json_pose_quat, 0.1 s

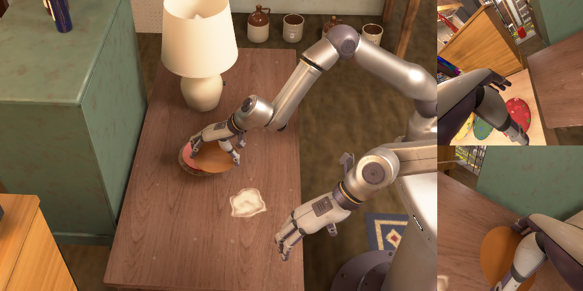R 694 -217 78, 5 1 -100, 90 -44 3, 106, tips 17 -23 129, 29 120 135, 6 121 135, -18 115 134. L 538 245 284, 0 0 -100, -99 -11 0, 106, tips 17 12 136, 28 -115 137, 6 -116 138, -18 -116 134. Camera 802 874 1286, -8 -68 -72, -99 14 -3
{"right": {"position": [0.694, -0.217, 0.078], "rotation": [0.006, 0.848, 0.530, 0.023], "gripper": 0.106, "thumb": [0.017, -0.023, 0.129], "index": [0.029, 0.120, 0.135], "middle": [0.006, 0.121, 0.135], "ring": [-0.018, 0.115, 0.134]}, "left": {"position": [0.538, 0.245, 0.284], "rotation": [0.002, -0.746, 0.666, -0.001], "gripper": 0.106, "thumb": [0.017, 0.012, 0.136], "index": [0.028, -0.115, 0.137], "middle": [0.006, -0.116, 0.138], "ring": [-0.018, -0.116, 0.134]}}

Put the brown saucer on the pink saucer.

{"right": {"position": [0.715, -0.262, 0.073], "rotation": [0.012, 0.848, 0.530, 0.021], "thumb": [0.015, -0.021, 0.129], "index": [0.028, 0.111, 0.138], "middle": [0.005, 0.115, 0.136], "ring": [-0.018, 0.113, 0.134]}}
